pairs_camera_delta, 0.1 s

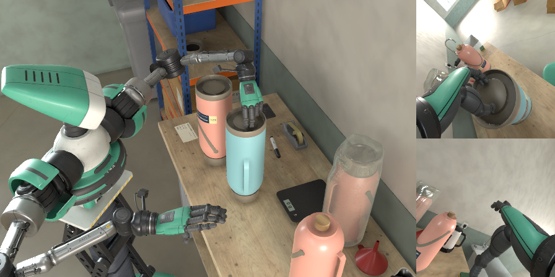R -1 243 1241, 80 48 37, 60 -56 -57, 96, tips 15 -36 106, 21 130 107, 4 130 108, -13 131 105, -30 123 86. L 137 -72 1677, 5 74 67, -15 -65 74, 57, tips 15 -11 124, 23 -83 126, 7 -83 125, -10 -40 66, -21 -39 59. Camera 2393, -4 -74 -67

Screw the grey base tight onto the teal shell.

R: position x=+4 y=+0 z=+1 rotation rx=+0.0 ry=-0.1 rz=+0.1 thumb thumb_x=+0 thumb_y=+0 thumb_z=+0 index index_x=+0 index_y=+0 index_z=+0 middle middle_x=+0 middle_y=+0 middle_z=+0 ring ring_x=+0 ring_y=+1 ring_z=-1 little little_x=-1 little_y=+2 little_z=-3 | L: position x=+3 y=+4 z=+7 rotation rx=+0.2 ry=-0.2 rz=+0.4 grip=-15 thumb thumb_x=+1 thumb_y=-4 thumb_z=+1 index index_x=+0 index_y=+1 index_z=+0 middle middle_x=+0 middle_y=+1 middle_z=+1 ring ring_x=+0 ring_y=+0 ring_z=+0 little little_x=+0 little_y=+0 little_z=+0
